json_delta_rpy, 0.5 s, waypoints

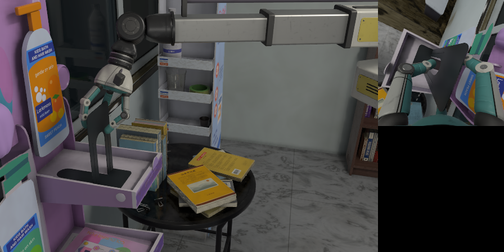R 188 913 482, -30 42 -86, 66 74 14, 48, tips 0 -20 146, 32 21 147, -32 21 147. Camera -711 1054 915, 83 -34 -44, -38 -93 1

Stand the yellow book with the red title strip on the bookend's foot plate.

{"arm": {"position": {"x": 12.1, "y": -8.0, "z": -0.3}, "rotation": {"roll": 0.1, "pitch": 0.1, "yaw": 0.0}, "grip": 0.43, "thumb": {"thumb_x": 0.0, "thumb_y": -20.7, "thumb_z": 1.1}, "index": {"index_x": 2.8, "index_y": -0.6, "index_z": 0.0}, "middle": {"middle_x": -2.7, "middle_y": -0.9, "middle_z": -0.3}}}
